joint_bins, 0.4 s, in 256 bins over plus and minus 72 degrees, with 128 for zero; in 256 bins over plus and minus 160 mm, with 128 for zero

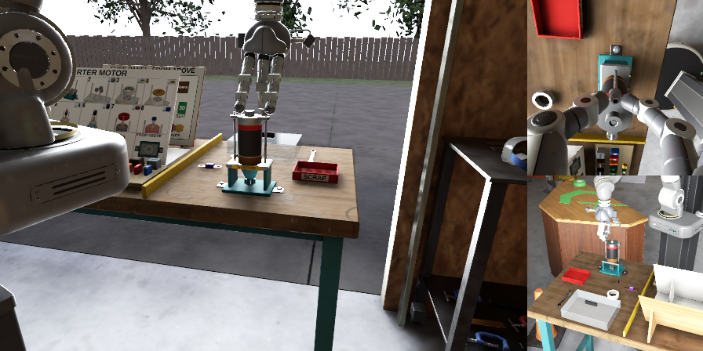R joints 7 13 -5 112 -16 64 128, 522 -97 210, 0 0 -100, -93 -36 0, 14, tips 0 -20 176, 30 124 157, 0 17 178, -30 125 157. Torso joints 787. Base. Camera -167 -529 329, 79 50 -34, 54 -84 1

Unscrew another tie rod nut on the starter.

124 128 123 128 130 127 163 0 128 130 126 128 125 131 128 123 126 128 127 129 128 128 128 128
